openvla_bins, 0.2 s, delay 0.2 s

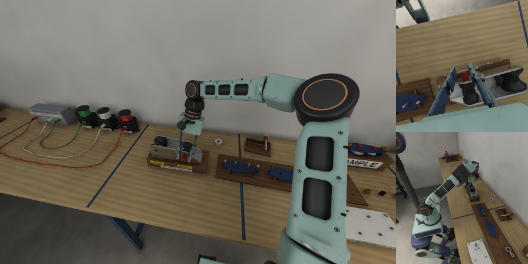R -58 101 643, -20 89 41, -97 -25 5, 36. Base. Camera 616, 0 -77 -64

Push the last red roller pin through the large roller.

142 120 128 126 151 137 81 128 128 128
